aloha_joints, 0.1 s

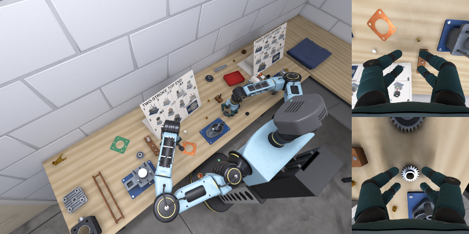R joints 72 63 -94 129 -109 80 68, 353 -202 39, 0 0 -100, -100 0 0, 42, tips 19 -29 131, 19 29 131, -19 29 131, -19 -29 131. L joints 111 84 -105 129 96 -93 -41, 361 309 182, 0 0 -100, -6 100 0, 31, tips 18 24 131, 19 -23 131, -19 -24 131, -19 24 131. Torso joints 660. Base. Camera 132 493 1068, 35 -31 -88, -60 -80 4
[1.942, 1.458, -1.828, 2.260, 1.667, -1.630, -0.716, 0.28, 0.018, 0.024, 0.131, 0.019, -0.023, 0.131, -0.019, -0.024, 0.131, -0.019, 0.024, 0.131, 1.264, 1.099, -1.636, 2.246, -1.900, 1.397, 1.181, 0.38, 0.019, -0.029, 0.131, 0.019, 0.029, 0.131, -0.019, 0.029, 0.131, -0.019, -0.029, 0.131, 0.660, 0.000, 0.000, 0.000]

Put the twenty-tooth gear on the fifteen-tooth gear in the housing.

[1.942, 1.458, -1.828, 2.260, 1.667, -1.630, -0.716, 0.28, 0.018, 0.024, 0.131, 0.019, -0.024, 0.131, -0.019, -0.024, 0.131, -0.019, 0.024, 0.131, 1.224, 1.073, -1.663, 2.208, -1.955, 1.361, 1.185, 0.38, 0.019, -0.030, 0.131, 0.019, 0.029, 0.131, -0.019, 0.029, 0.131, -0.019, -0.030, 0.131, 0.660, 0.000, 0.000, 0.000]
